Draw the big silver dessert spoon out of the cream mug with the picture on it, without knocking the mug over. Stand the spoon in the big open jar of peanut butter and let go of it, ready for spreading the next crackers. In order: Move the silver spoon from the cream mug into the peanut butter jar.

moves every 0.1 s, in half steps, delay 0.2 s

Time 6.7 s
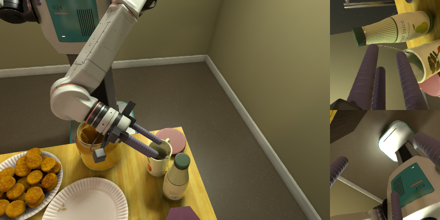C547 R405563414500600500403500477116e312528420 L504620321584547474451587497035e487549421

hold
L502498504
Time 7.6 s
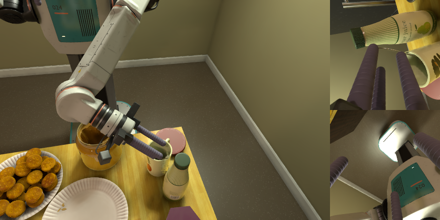C547 R405563414500600500403500477116e312528420 L507621321584547474451587497035e488550420

L522510496498500500465
L510502499
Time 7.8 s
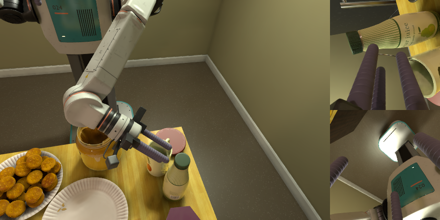C547 R405563414500600500403500477116e312528420 L512624319584547474451587497035e490553420

hold
L498498502
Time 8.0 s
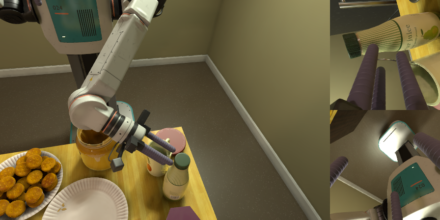C547 R405563414500600500403500477116e312528420 L514625318584547474451587497035e492554420

hold
hold
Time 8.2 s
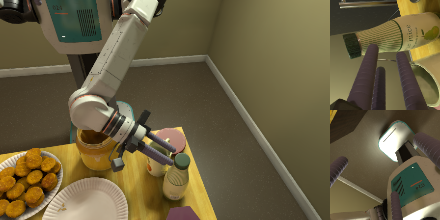C547 R405563414500600500403500477116e312528420 L514625318584547474451587497035e492554420

hold
hold
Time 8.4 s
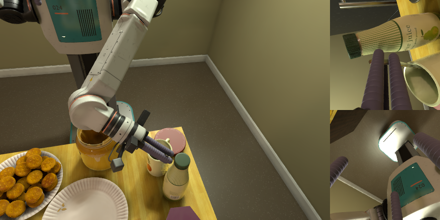C547 R405563414500600500403500477116e312528420 L514625318584547474451587497009e492554419

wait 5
L499484506498500498500
L497464510494500497500
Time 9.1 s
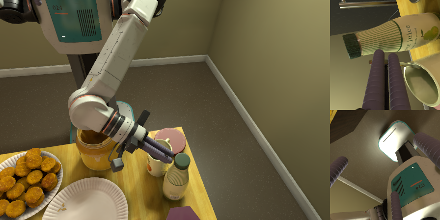C547 R405563414500600500403500477116e312528420 L514625318584547474451587497009e492554419

L496440517487500495500e502468516
L494422521483500494500e503460524
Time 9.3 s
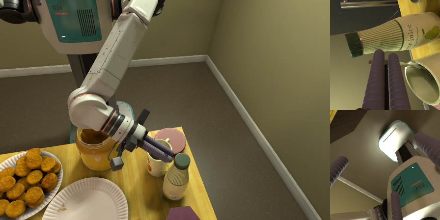C547 R405563414500600500403500477116e312528420 L513623319585546473452587496009e491553420

L494410523481500492500e497454528
L492404523481500492500e493452531
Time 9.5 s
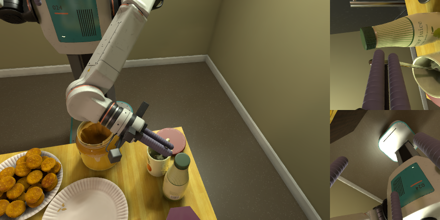C547 R405563414500600500403500477116e312528420 L513616320586542471453588491009e492549422

L490400523483500492500e491452531
L484400524483502490500e489454533
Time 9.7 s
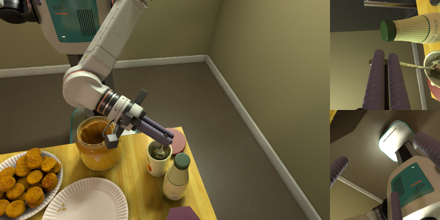C547 R405563414500600500403500477116e312528420 L512606323587538467456588485009e492543426

L464412524487510487500e483456534
L440428522494518485500e481460530
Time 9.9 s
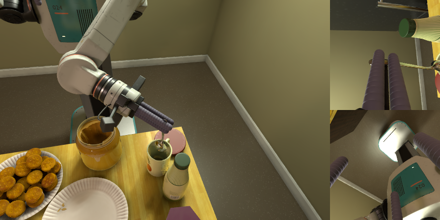C547 R405563414500600500403500477116e312528420 L511595325588533465459589479009e491537430

L423456516502524484500e480472520
L419484511506526485500e481484512
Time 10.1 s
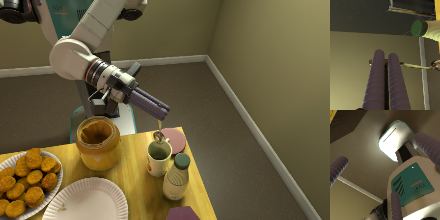C547 R405563414500600500403500477116e312528420 L506586327587526459462590477009e490531435

L418502507510528485500e485492506
L418506507513528487500e486494503
